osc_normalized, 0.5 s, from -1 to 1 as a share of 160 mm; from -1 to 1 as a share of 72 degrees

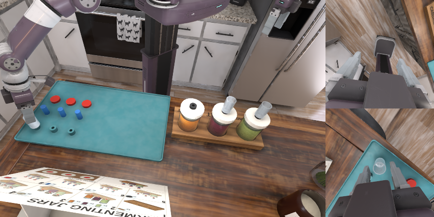R 67 -795 87, 0 -21 -98, -100 -1 0, 52. L 384 151 300, 0 0 -100, 0 -100 0, 94. Base. Camera 664 -715 641, -46 45 -76, 63 77 8

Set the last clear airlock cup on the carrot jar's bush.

[0.001, -0.003, -0.149, 0.000, 0.000, 0.000, -0.10, 0.000, 0.000, 0.000, 0.000, 0.000, 0.000, -1.00, 0.000, 0.000, 0.000]
